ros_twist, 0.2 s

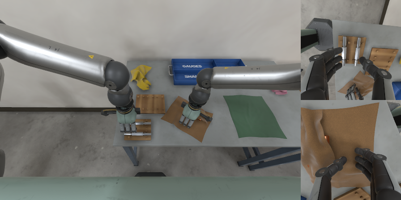R 449 -206 20, -1 -1 -100, -82 57 1, 20, tips 0 -19 145, 23 18 147, 0 18 147, -23 18 147. L 391 92 120, 7 0 -100, 100 1 7, 43, tips 0 31 145, 23 -30 147, 0 -30 147, -23 -30 147. Base. Head 0 54. Camera 128 -1 667, 58 0 -81, 0 -100 0

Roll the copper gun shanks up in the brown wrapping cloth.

right_twist: {linear: {x: 0.001, y: -0.002, z: -0.010}, angular: {x: 0.00, y: 0.00, z: 0.00}}
right_gripper: {position: 0.020}
right_thumb: {thumb_x: 0.000, thumb_y: 0.000, thumb_z: 0.000}
right_index: {index_x: 0.000, index_y: 0.000, index_z: 0.000}
right_middle: {middle_x: 0.000, middle_y: 0.000, middle_z: 0.000}
right_ring: {ring_x: 0.000, ring_y: 0.000, ring_z: 0.000}
left_twist: {linear: {x: 0.000, y: 0.000, z: 0.000}, angular: {x: 0.00, y: 0.00, z: 0.00}}
left_gripper: {position: 0.043}
left_thumb: {thumb_x: 0.000, thumb_y: 0.000, thumb_z: 0.000}
left_index: {index_x: 0.000, index_y: 0.000, index_z: 0.000}
left_middle: {middle_x: 0.000, middle_y: 0.000, middle_z: 0.000}
left_ring: {ring_x: 0.000, ring_y: 0.000, ring_z: 0.000}
cmd_vel: {linear: {x: 0.000, y: 0.000}, angular: {z: 0.00}}
head: {pan: 0.00, tilt: 0.00}
